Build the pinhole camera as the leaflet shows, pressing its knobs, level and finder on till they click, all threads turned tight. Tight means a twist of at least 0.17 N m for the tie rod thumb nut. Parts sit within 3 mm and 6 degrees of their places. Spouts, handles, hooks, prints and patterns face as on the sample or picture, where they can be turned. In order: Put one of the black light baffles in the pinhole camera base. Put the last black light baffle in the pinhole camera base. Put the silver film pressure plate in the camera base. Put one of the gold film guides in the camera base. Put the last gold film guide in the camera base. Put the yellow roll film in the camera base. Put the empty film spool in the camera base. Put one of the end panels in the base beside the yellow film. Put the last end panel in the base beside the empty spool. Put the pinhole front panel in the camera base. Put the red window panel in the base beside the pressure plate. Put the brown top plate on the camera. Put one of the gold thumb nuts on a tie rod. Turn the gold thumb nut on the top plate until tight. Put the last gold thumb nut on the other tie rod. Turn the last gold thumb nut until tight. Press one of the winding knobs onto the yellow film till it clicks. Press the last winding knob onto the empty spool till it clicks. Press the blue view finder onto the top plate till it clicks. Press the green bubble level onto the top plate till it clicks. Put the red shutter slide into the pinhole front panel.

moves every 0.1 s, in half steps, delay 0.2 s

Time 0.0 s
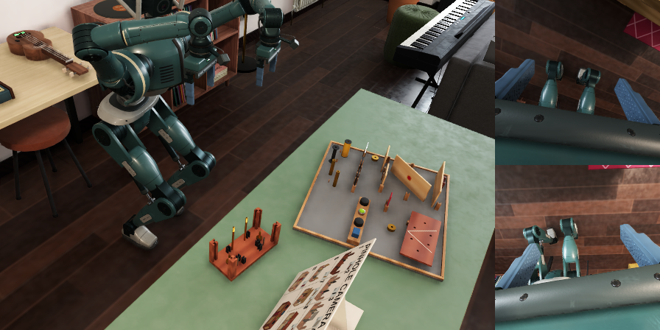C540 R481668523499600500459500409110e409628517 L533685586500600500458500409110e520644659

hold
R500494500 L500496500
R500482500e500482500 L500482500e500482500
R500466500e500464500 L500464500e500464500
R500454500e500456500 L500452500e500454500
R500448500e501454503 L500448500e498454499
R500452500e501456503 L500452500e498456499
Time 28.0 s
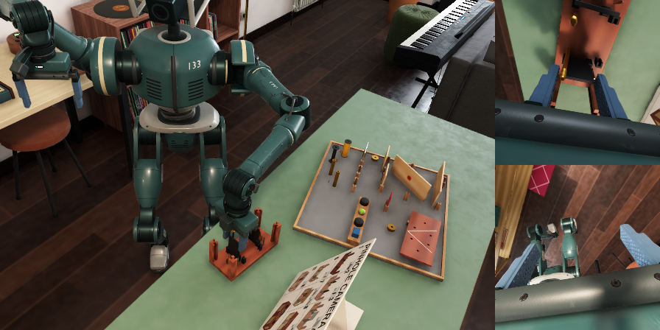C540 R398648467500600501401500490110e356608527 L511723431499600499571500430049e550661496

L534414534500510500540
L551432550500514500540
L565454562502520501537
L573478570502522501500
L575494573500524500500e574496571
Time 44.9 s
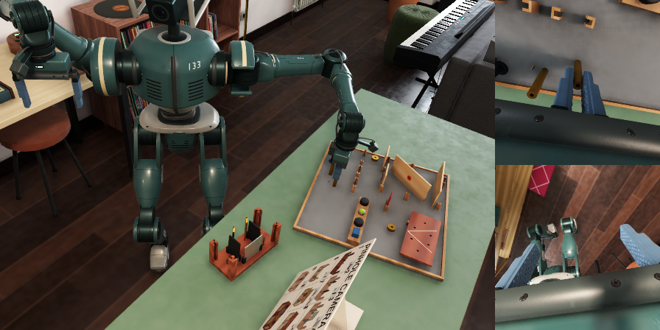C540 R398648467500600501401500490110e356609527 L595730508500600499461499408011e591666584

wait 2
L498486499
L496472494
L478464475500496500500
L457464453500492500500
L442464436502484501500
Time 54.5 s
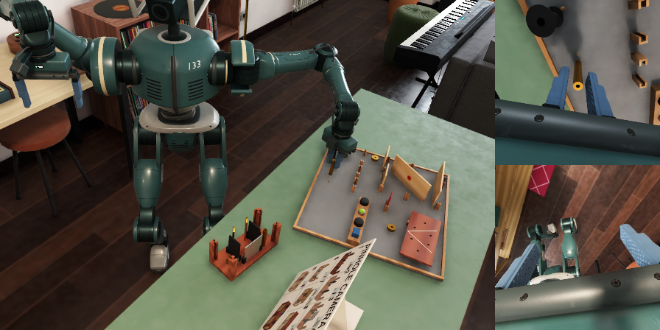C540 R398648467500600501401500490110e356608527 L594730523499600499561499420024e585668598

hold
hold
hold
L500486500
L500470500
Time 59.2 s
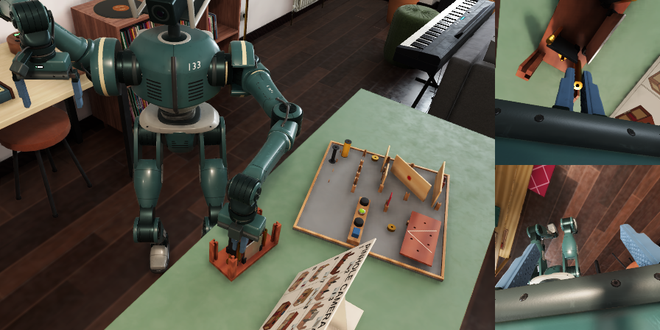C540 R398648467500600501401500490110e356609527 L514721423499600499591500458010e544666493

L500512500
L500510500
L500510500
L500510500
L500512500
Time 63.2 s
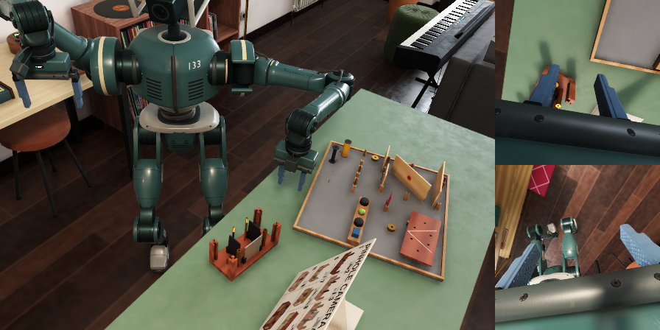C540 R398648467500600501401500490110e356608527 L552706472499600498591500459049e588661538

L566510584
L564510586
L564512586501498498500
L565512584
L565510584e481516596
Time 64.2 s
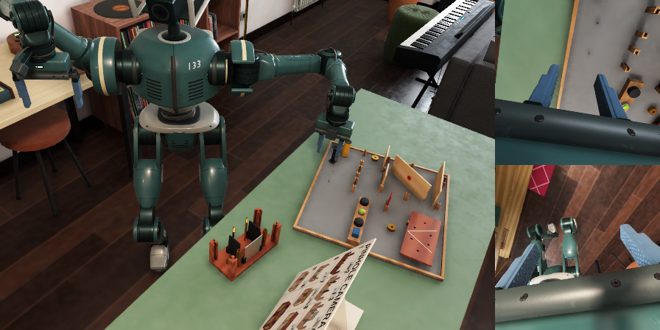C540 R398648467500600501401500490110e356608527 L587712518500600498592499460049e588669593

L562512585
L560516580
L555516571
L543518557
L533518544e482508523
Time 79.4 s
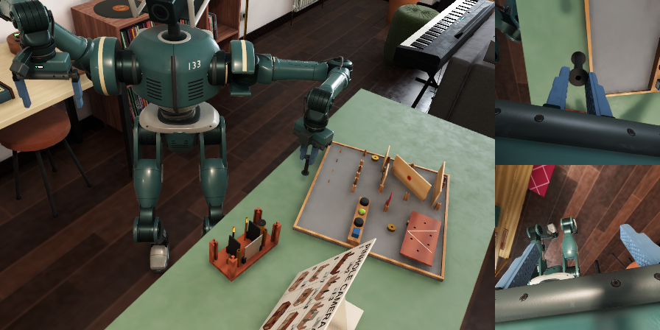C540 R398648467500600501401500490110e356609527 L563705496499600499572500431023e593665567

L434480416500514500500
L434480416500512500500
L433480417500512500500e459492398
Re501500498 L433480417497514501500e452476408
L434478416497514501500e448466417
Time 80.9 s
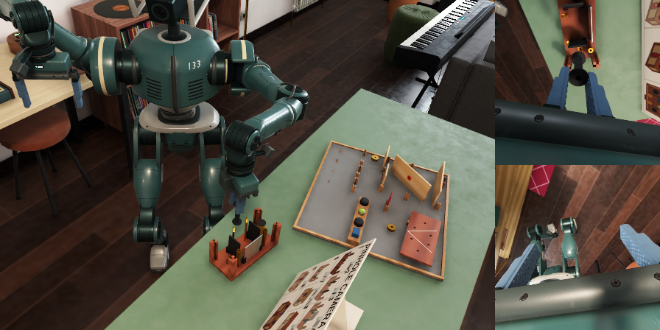C540 R398648467500600501401500490110e356608527 L509690428499600499543500410023e546653495

L498594495
L500578500
L502562501
L502544501
L499530502
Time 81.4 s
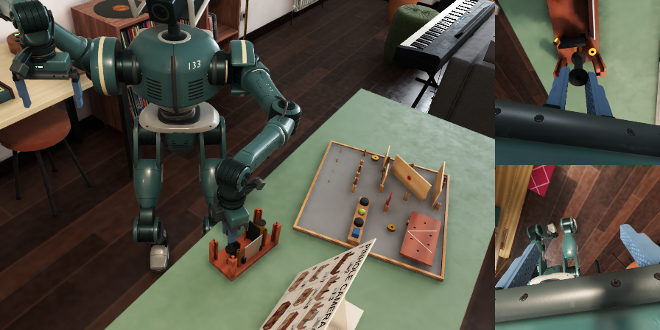C540 R398648467500600501401500490110e356609527 L507712425499600499543500410023e542663492

L499514502
hold
hold
L501502498
L503504499
L502508501502500501500
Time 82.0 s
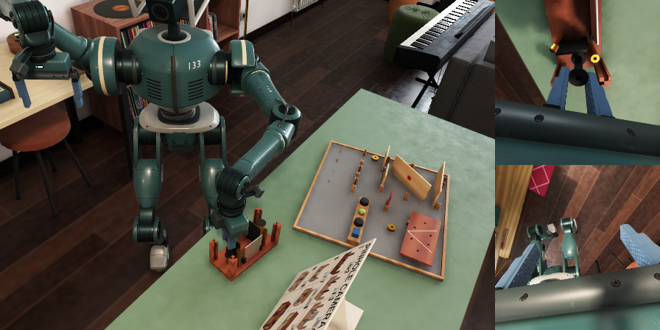C540 R398648467500600501401500490110e356609527 L507718425499600499543500410023e543667492

L500510500
L500512500
L499512502
L500512500
L500512500
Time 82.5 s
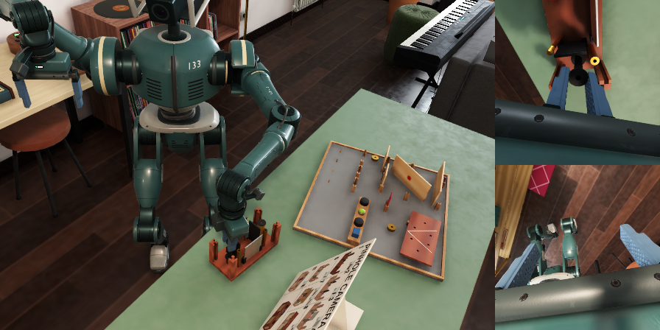C540 R398648467500600501401500490110e356609527 L507720425499600500543501410023e542668492

L500510500
L500510500
L500512500
L500512500
L500508500
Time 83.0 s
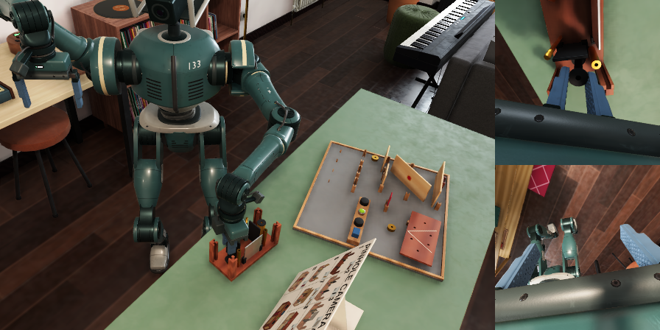C540 R398648467500600501401500490110e356609527 L507723425499600500543501410023e542669492

L500504500
hold
hold
L500504500500500500510
L500504500500500500508
hold
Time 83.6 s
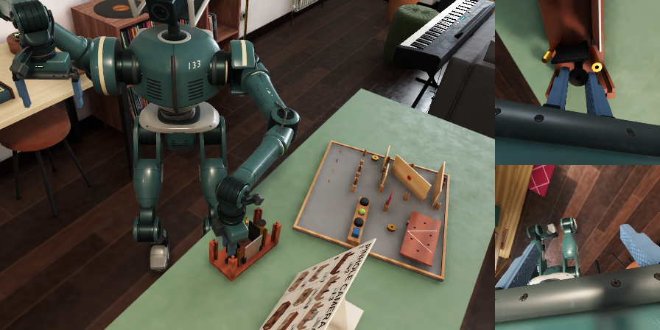C540 R398648467500600501401500490110e356609527 L507725425499600500543501410023e542670492

hold
hold
hold
L500484500
L500466500
L505444504
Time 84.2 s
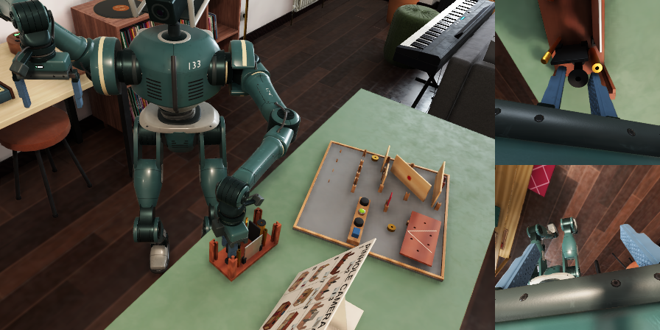C540 R398648467500600501401500490110e356609527 L507725425499600500543501410031e542670492

L515428511500498500500
L540428528498494504500
L564442544498492506497
L581464556497488507500
L584482559496486509500
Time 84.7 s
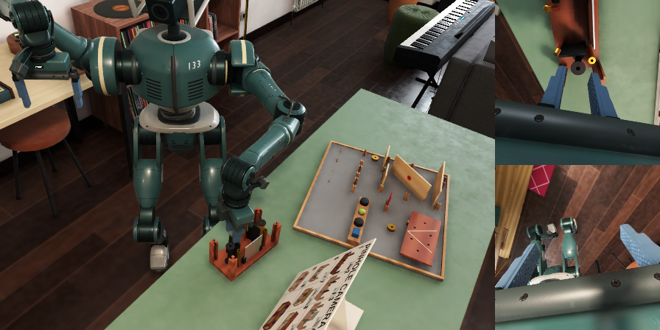C540 R397648467500600501401500490110e356609527 L511710428498600499544500410031e548663495

L587496561496484509500
L587504561496484509500
L587506561493484510500
L589506562493484510500
L589508562494484508500
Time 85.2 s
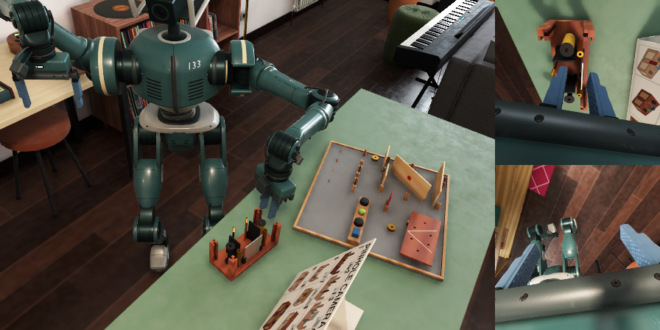C540 R398648467500600501401500490110e356609527 L534705444491599494556500417028e573664513

L587508561494484508500
L587506561494484508500
L590506560492484508500
L590508560492484508500
L590506560492484508500
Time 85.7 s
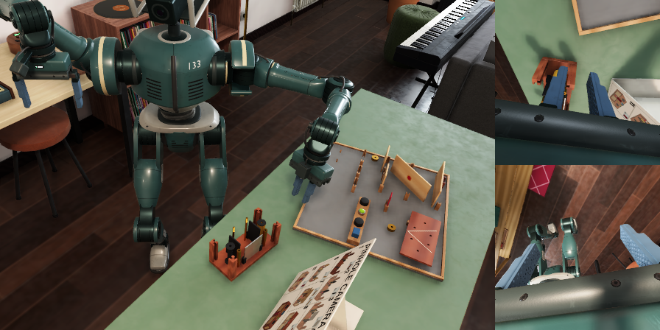C540 R398648467500600501401500490110e356609527 L558707461484598485568500426028e589667540

L588506559492484508500
L588506559491484507500
L590506560491484507500
L590506560491484507500
L590506560491484505500e494494567
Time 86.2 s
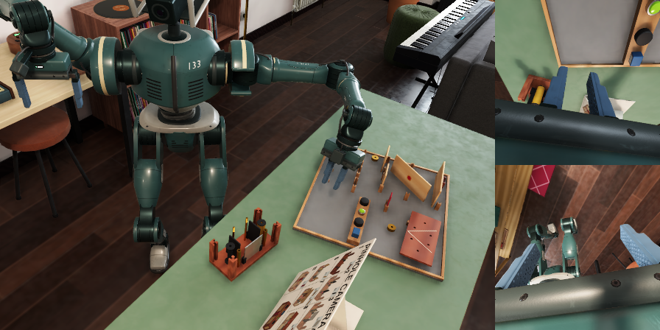C540 R398648467500600501401500490110e356609527 L582709477480594474578500437028e593666566

L590506560491484505500e492500560
L590506560491484507500
L590506560491484505500
L589508562491484505500
L587508561490486504500
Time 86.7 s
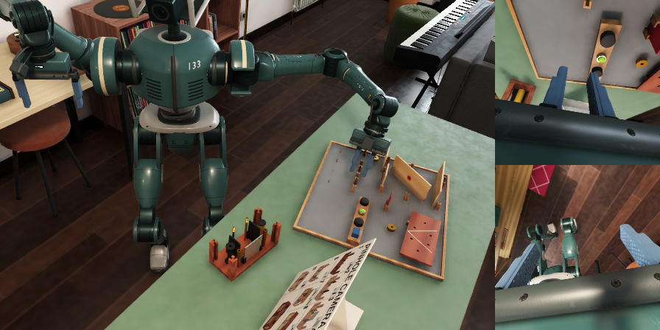C540 R398648467500600501401500490110e356609527 L607710493479590463587500450028e591664583

L584510557492488503500
L576512552495490502500
L563514542
L547516533
L530518521
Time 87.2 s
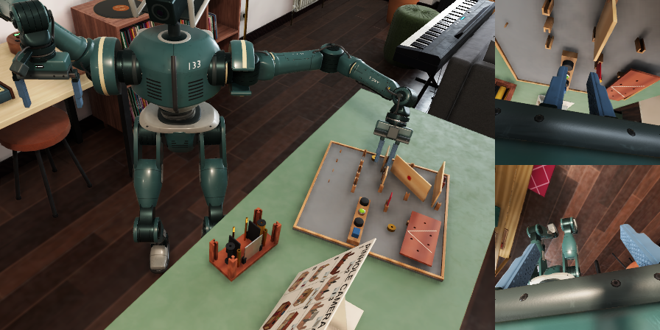C540 R398648467500600501401500490110e356609527 L630713509480586453592500461028e589663589

L517518511
hold
L502504501
hold
hold
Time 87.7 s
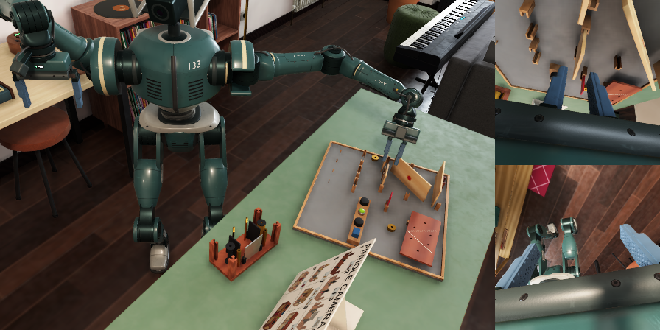C540 R398648467500600501401500490110e356609527 L638717514481586453592500461028e590664586

L498508499500498500489e500508506
L498514499
L500520500
L500524500
L500518500
L500510500
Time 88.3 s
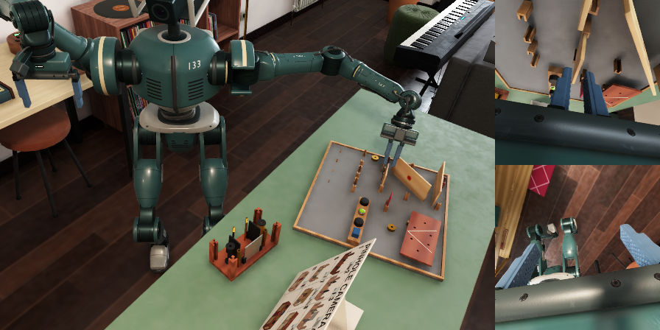C540 R398648467500600501401500490110e356609527 L638720514481586453593500462017e590665587

L500506500
hold
hold
L499500502500502500483
hold
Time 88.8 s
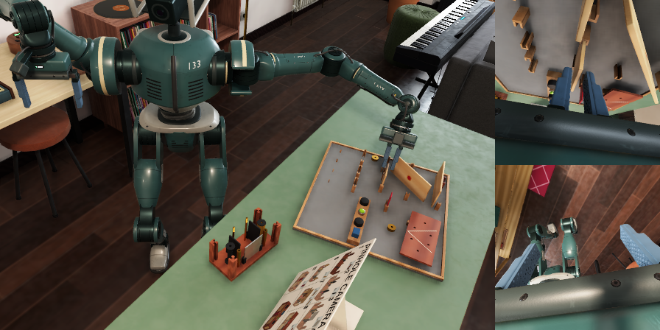C540 R398648467500600501401500490110e356609527 L638723514481586453593500462017e590665586

hold
hold
hold
hold
L500484500
L499466497
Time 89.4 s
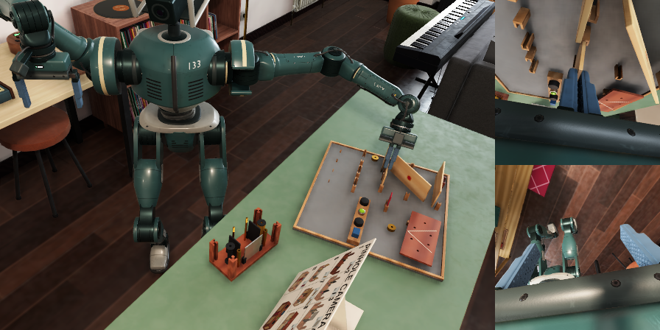C540 R398648467500600501401500490110e356609527 L638723514481586453592500462004e590665586

L498442499
L493424495500498500500
L465428479500492500500
L436444462500488500500
L417464450498480499500e486496538
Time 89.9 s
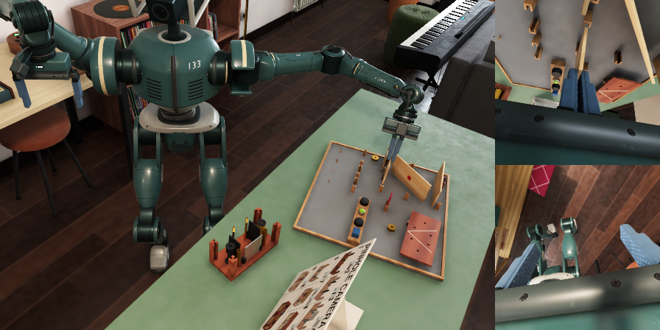C540 R398648467500600501401500490110e356609527 L637711513481586453593500462004e590664587

L410480447499470502500e489502530
L406490445499466502500
L407494443499466502500
L406494445500466500500
L404494444499464502500
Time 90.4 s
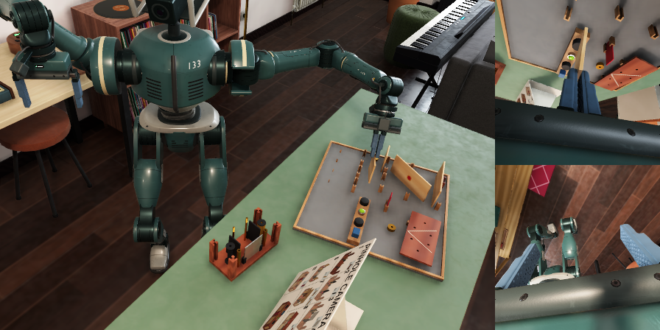C540 R398648467500600501401500490110e356608527 L616702501492586450599499483004e587663595

L406494445499464502500
L406494445499464502500
L405494447499464502500
L407494448499464502500
L408494446500466500500
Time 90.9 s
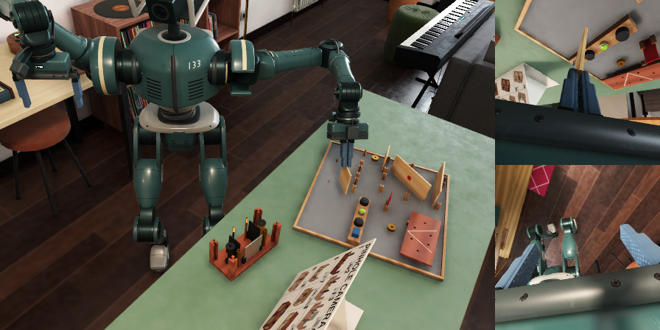C540 R398648467500600501401500490110e356608527 L590700486508586450599500515004e589660589

L406494445500464500500
L405494447499464502500
L404494449499464502500e482524351
L404494449500464500500e466514349
L407494448500466500500
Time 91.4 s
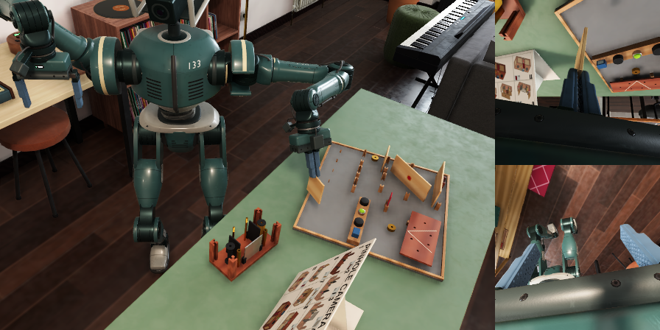C540 R398648467500600501401500490110e356608527 L564699472523586455589501546004e593667558

L410498451502472501500
Re500502500 L415500453500480500500e442486395
Re500504500 L429504461500488500500e453466426
Re500504500 L447508471499494502500e466466453
L470518483499498502500e480478476
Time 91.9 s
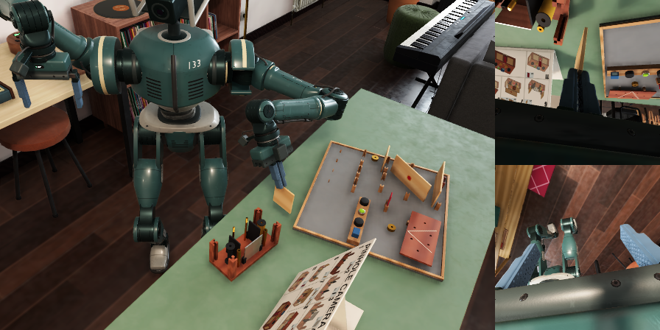C540 R398648467500600501401500490110e356608527 L540698458534587463573500569004e580668522

L490520493e497490497
L498514499
hold
hold
hold
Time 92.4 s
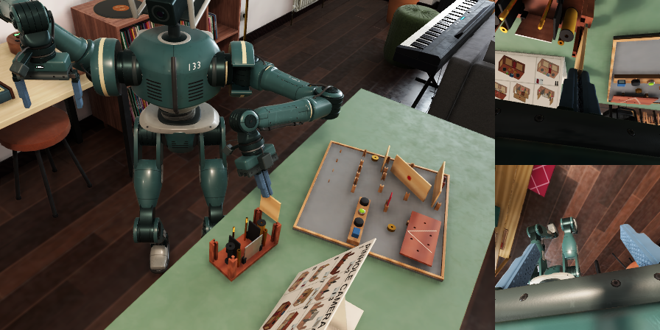C540 R398648467500600501401500490110e356609527 L533702454535587464571501571004e575663516

hold
L500502500
L500506500
L500510500
L500512500
L500512500
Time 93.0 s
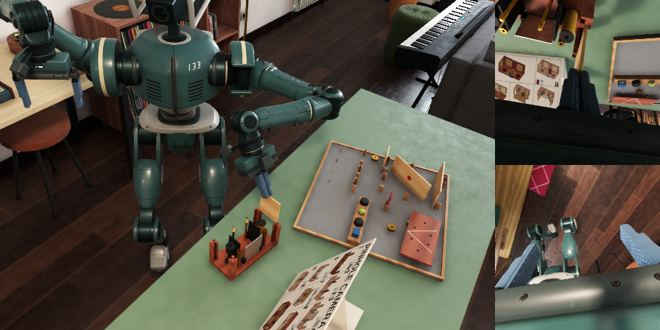C540 R398648467500600501401500490110e356609527 L532702454535587464571501571004e575664516

L502510501
hold
hold
hold
L500510500
L498522499
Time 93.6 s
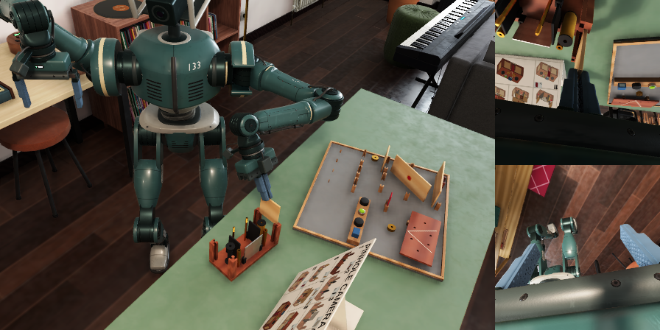C540 R398648467500600501401500490110e356609527 L533705454535587464571501571004e576665516

L500536500
L500544500
L500548500
L500546500
L500538500
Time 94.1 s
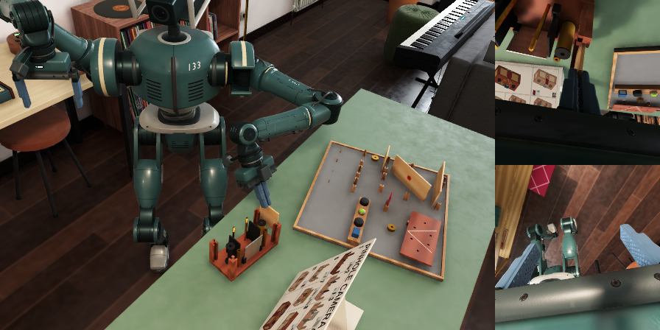C540 R398648467500600501401500490110e356609527 L533713454535587464571501571004e576668516

L500530500
L500522500
L500514500
L500506500
hold
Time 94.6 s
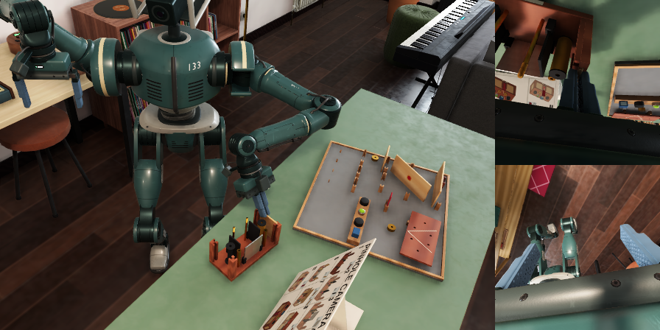C540 R398648467500600501401500490110e356609527 L533722454535587464571501571004e576672516

hold
L500502500500500500510
L500502500500500500506
hold
hold
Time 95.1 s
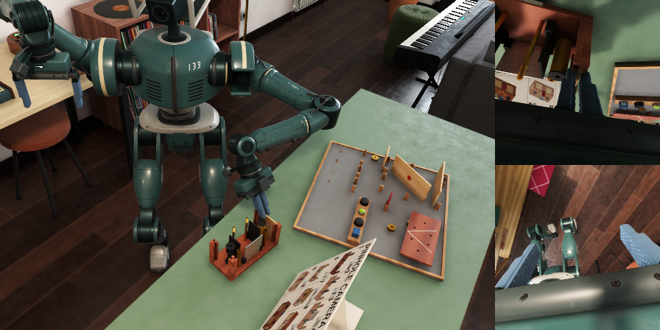C540 R398648467500600501401500490110e356609527 L533722454535586464571501571010e576672516

hold
hold
hold
hold
hold
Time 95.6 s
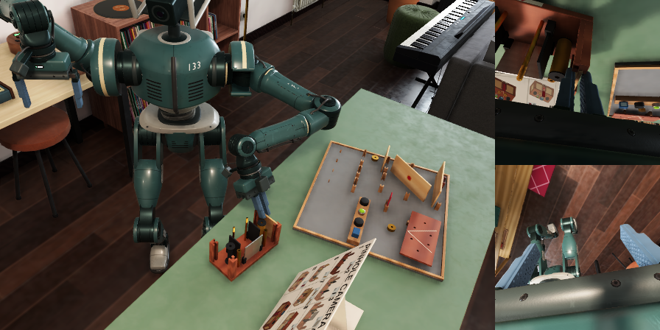C540 R398648467500600501401500490110e356609527 L532722454535587464571501571009e576672516

hold
hold
hold
hold
hold
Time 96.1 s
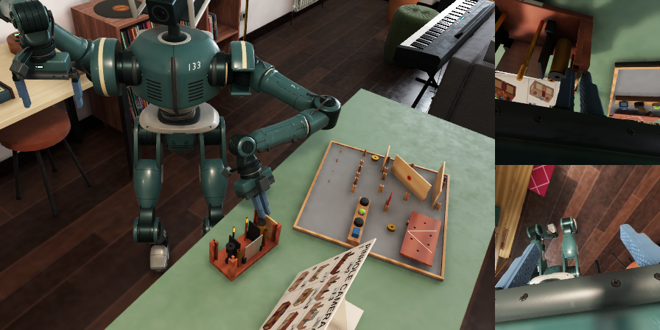C540 R398648467500600501401500490110e356609527 L533722454535587464571501571009e576672516

L500498500
L500486500
L502472501
L508450508500502500500
L520436515502504501520e520470524
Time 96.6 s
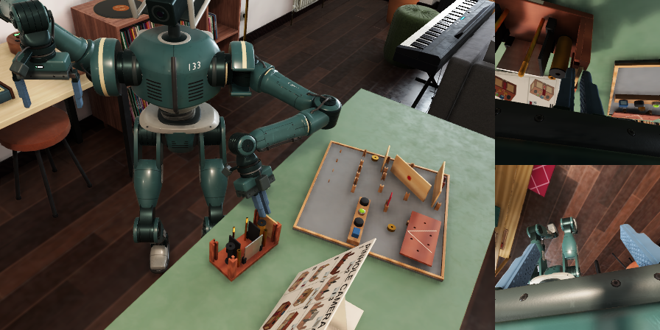C540 R398648467500600501401500490110e356609527 L533720454535587464571501571009e576672516

L543438531502510501500e539468551
L565452547500516500500e553474585
L576470556500522500500e558488609
L581484560500526500500
L582498563500526500500
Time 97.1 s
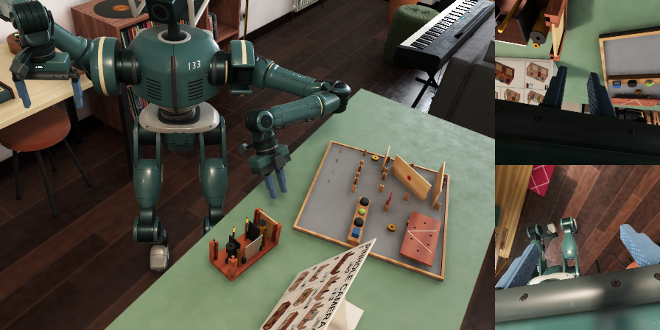C540 R398648467500600501401500490110e356609527 L543705462531587461577501564029e583665528

L583504561500526500500
L585508562500528500500
L585508562500528500500
L585508562500528500500
L585508562501528498500
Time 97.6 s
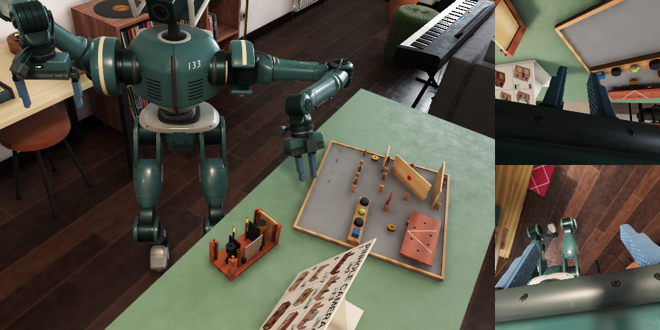C540 R398648467500600501401500490110e356609527 L566706479520586454591501542029e593665565

L584508564501528498500e471504605
L582506563500528500500e466508590
L582506563500530500500e467508573
L582508563501530498500e471506557
L582510563501528498500e476510542
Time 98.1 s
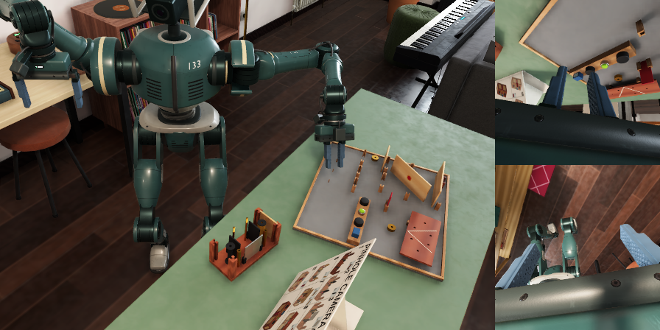C540 R398648467500600501401500490110e356609527 L588707496508586450598501517029e586665596

L582508563500528500500
L582508563500530500500
L582508563501530498500
L582508563501528498500e502516496
L582508563501528498500
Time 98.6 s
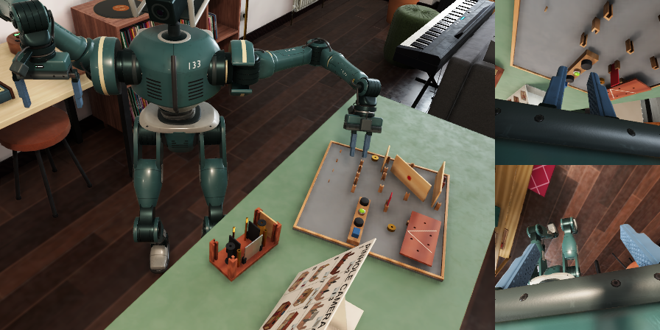C540 R398648467500600501401500490110e356609527 L611710513495586449600501491029e580668608

L582510563501528498500
L580510562501526498500
L575510560500522500500
L569512553500516500500
L557516544501508498500
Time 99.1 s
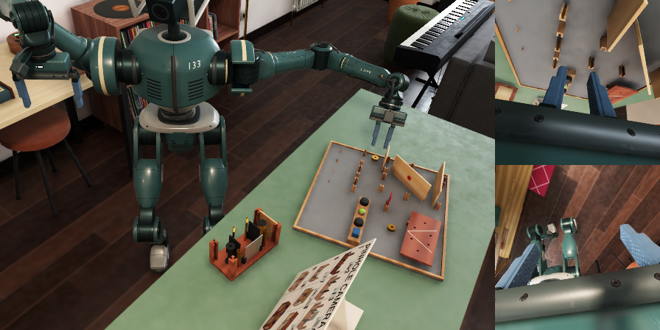C540 R398648467500600501401500490110e356609527 L633712530483586452594500466029e582670604

L544518534501504498500
L527518522
L515516511
L507510503
L502504501
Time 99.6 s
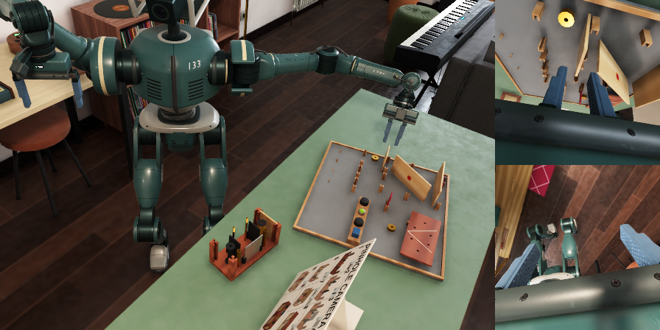C540 R398648467500600501401500490110e356609527 L645716539480586453592500460029e587669595

hold
hold
L500508500500500500488
L498516499
L498520499500498500500e502512501
L499522502
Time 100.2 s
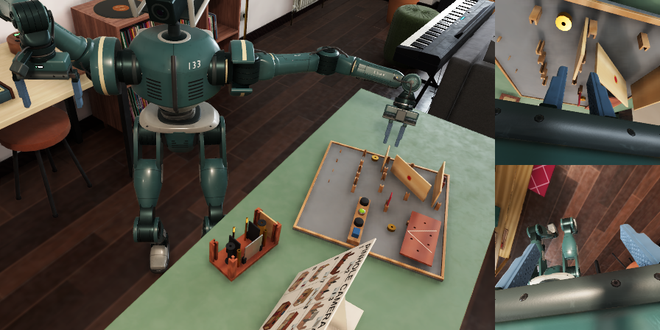C540 R398648467500600501401500490110e356609527 L646718539480586453592499461024e587669595

L500518500
L500512500
hold
hold
L500500500500500500483
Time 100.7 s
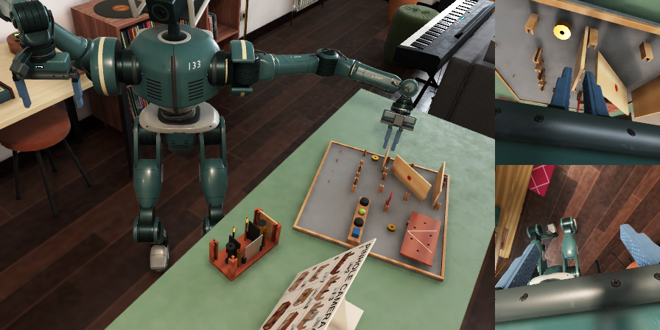C540 R398648467500600501401500490110e356609527 L645723539481586453592499461017e587671595

hold
hold
hold
hold
hold
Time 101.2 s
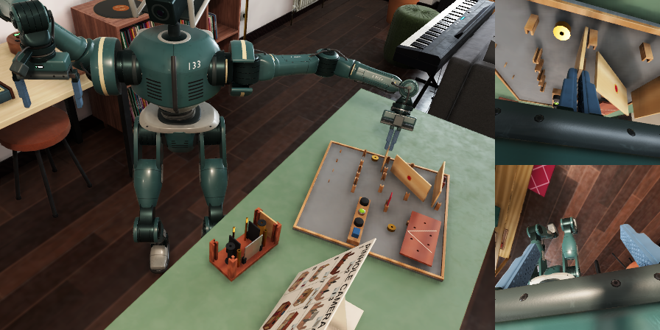C540 R398648467500600501401500490110e356609527 L645723539481586453592499461004e587671595

L495488496
L487476490
L468472473500498500500
L449472457500496500500
L433474443500492500500
L423478435500488500500e482500533
